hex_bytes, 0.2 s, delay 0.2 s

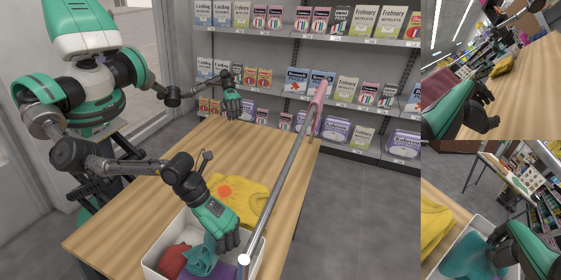R 20 541 383, -2 100 1, 88 2 -47, 6, tips 13 38 123, 21 58 125, 4 60 125, -12 54 122, -28 56 109. L 83 549 1033, 5 91 -41, -12 42 90, 33, tips 15 -23 125, 21 -71 125, 4 -71 125, -13 -72 122, -28 -73 110. Base. Camera 666, -1 55 84, 100 2 0

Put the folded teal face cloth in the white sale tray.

7FA86B85C7798047FFFFF800800800800800800800800800800800800800800800800800800800800800A7F800800800800800800800800800800800800800800800800800800
